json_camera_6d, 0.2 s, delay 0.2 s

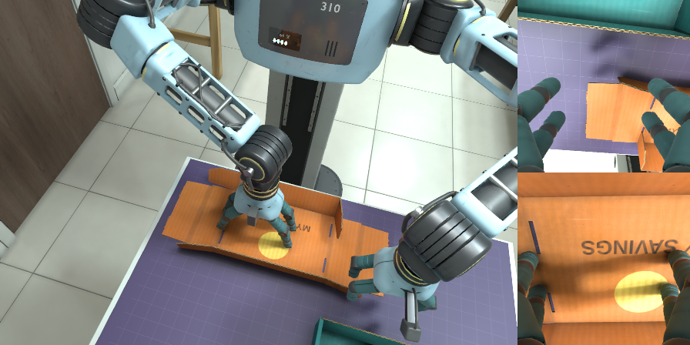R -3 103 748, -5 59 80, 96 25 -13, 112, tips 19 -67 130, 19 67 130, -19 67 131, -19 -67 131. L 199 187 611, -3 51 86, -98 -17 7, 79, tips 19 48 131, 19 -47 131, -19 -47 131, -19 47 131. Base. Camera 677, 5 -59 -81
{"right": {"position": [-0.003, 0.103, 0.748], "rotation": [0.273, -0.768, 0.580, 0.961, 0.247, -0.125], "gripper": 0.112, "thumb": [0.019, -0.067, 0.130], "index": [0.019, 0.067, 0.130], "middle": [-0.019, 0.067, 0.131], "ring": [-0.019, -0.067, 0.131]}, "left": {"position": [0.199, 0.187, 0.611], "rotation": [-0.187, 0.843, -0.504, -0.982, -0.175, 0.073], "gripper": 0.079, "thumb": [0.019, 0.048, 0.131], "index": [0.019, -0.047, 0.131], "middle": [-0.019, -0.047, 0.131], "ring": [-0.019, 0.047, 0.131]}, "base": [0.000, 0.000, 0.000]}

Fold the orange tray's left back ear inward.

{"right": {"position": [-0.004, 0.108, 0.756], "rotation": [0.274, -0.772, 0.574, 0.961, 0.250, -0.122], "gripper": 0.103, "thumb": [0.019, -0.064, 0.132], "index": [0.019, 0.065, 0.132], "middle": [-0.019, 0.065, 0.132], "ring": [-0.019, -0.065, 0.132]}, "left": {"position": [0.206, 0.190, 0.610], "rotation": [-0.279, 0.827, -0.487, -0.960, -0.252, 0.122], "gripper": 0.081, "thumb": [0.019, 0.048, 0.131], "index": [0.019, -0.047, 0.131], "middle": [-0.019, -0.047, 0.131], "ring": [-0.019, 0.047, 0.131]}, "base": [0.000, 0.000, 0.000]}
